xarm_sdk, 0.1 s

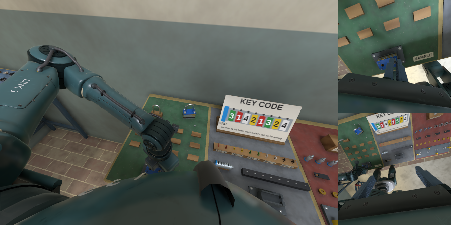R 336 -245 1371, 0 0 -100, 0 -100 0, 110. L 269 87 928, 0 0 -100, -51 -86 0, 8. Base. Head 14 48. Camera 106 19 1406, 65 16 -74, 24 -97 0
right.set_servo_cartesian([336.5, -245.2, 1371.2, -180.0, 0.0, 0.0])
right.set_gripper_position(850)
left.set_servo_cartesian([268.8, 87.0, 927.9, -179.8, -0.1, -30.5])
left.set_gripper_position(63)
base.move(0.0, 0.0, 0.0)
head.move(14.1, 48.0)

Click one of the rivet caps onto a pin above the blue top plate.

right.set_servo_cartesian([336.3, -245.1, 1371.2, -180.0, -0.1, 0.0])
left.set_servo_cartesian([269.5, 86.7, 927.4, -179.9, -0.1, -30.5])
left.set_gripper_position(0)
base.move(-0.1, 0.0, 0.0)
head.move(14.0, 47.9)
